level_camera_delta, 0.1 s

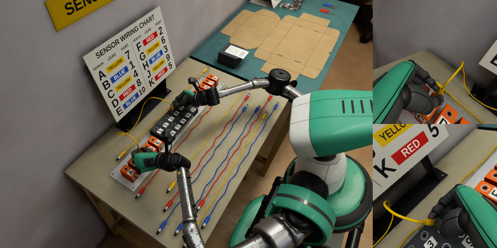R -46 881 818, -78 60 -17, -2 25 97, 0, tips 1 41 121, 19 49 124, 7 45 63, -10 43 56, -22 41 51. L -170 865 561, -31 60 74, 93 2 37, 1, tips 17 -36 124, 16 -59 126, 6 -45 63, -10 -43 56, -22 -42 51. Base. Camera 1805, 1 78 63, 100 -2 0

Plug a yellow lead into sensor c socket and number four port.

R500499500502499498500t501497500i500501499m500500500r500500500l501499501 L500501500500500500501t500500500i500498500m500500500r500500500l501501500 B500500500
